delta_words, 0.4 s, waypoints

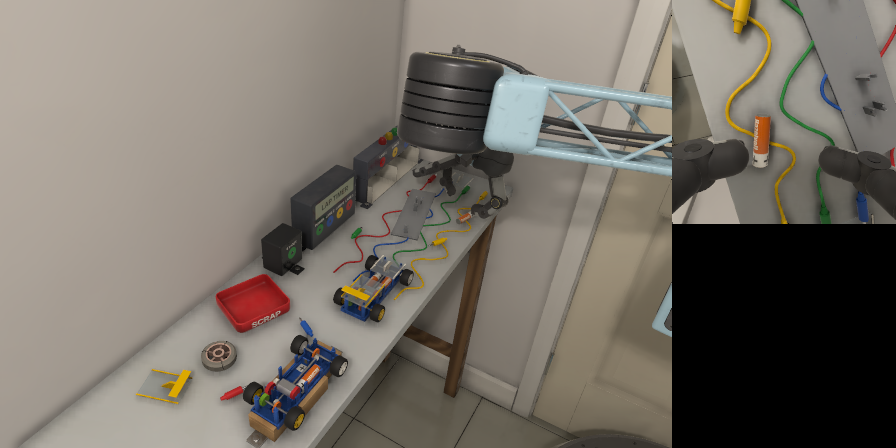R 291 686 1050, -25 97 4, -64 -20 74, 51, tips 0 -38 160, 30 119 162, 0 36 162, -30 122 159. Camera 730, 1 58 81, 100 -1 0

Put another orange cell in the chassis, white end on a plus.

R right 1 down 6 cw 2 open 1t500500500i500503497m500500499r500503497
